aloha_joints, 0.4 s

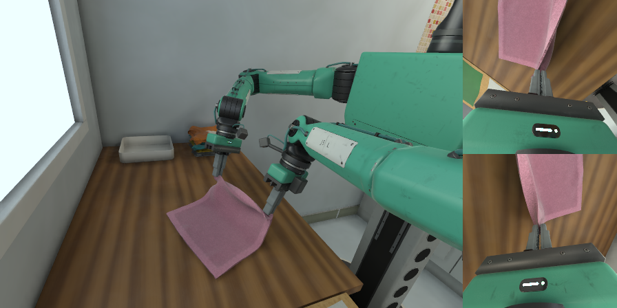R joints 80 52 -93 116 74 -66 -46, 553 -184 877, 21 23 -95, 89 34 28, 5. L joints 85 22 -100 122 62 -86 38, 465 21 880, 31 0 -95, -86 -42 -29, 2. Torso joints 607. Base. Camera 710 420 1227, -28 -87 -41, -96 28 8
[1.489, 0.392, -1.749, 2.135, 1.077, -1.505, 0.658, 0.02, 1.401, 0.910, -1.615, 2.019, 1.294, -1.150, -0.810, 0.05, 0.607, 0.000, 0.000, 0.000]

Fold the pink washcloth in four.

[1.490, 0.470, -1.695, 2.029, 1.228, -1.423, 0.450, 0.00, 1.447, 0.778, -1.615, 1.839, 1.437, -1.270, -0.898, 0.06, 0.608, 0.000, 0.000, 0.000]
